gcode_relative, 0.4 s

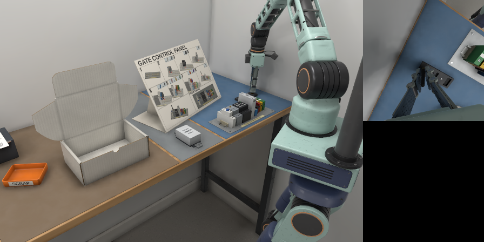R 375 -450 42, 0 -1 -100, -47 88 -1, 12. Base. Camera -66 886 617, 47 -73 -49, -84 -54 0

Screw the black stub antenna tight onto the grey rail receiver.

G91 G1 X0.4 Y-0.5 Z2.8 A0.0 B0.0 C0.0 S7.9
